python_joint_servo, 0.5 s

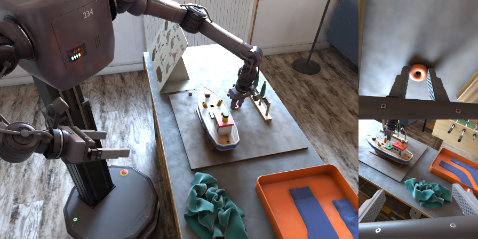R joints -14 64 27 133 -65 19 -136, 407 -177 402, 34 79 -52, 94 -21 28, 110. L joints 43 53 -59 44 -72 -18 -133, 421 531 26, -16 7 -98, -44 -90 0, 29. Torso joints 845. Base. Camera 827 -464 945, -43 58 -69, 81 59 -1
right.servo_j([-0.244, 1.111, 0.472, 2.316, -1.127, 0.339, -2.379])
right.gripper.move(0.110)
left.servo_j([0.751, 0.922, -1.031, 0.768, -1.256, -0.320, -2.323])
left.gripper.move(0.029)
torso.move(0.845)
base.move(0.000, 0.000, 0.000)

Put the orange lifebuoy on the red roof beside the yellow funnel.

right.servo_j([-0.245, 1.109, 0.474, 2.316, -1.128, 0.339, -2.379])
left.servo_j([0.751, 0.964, -1.016, 0.851, -1.298, -0.328, -2.275])
left.gripper.move(0.000)
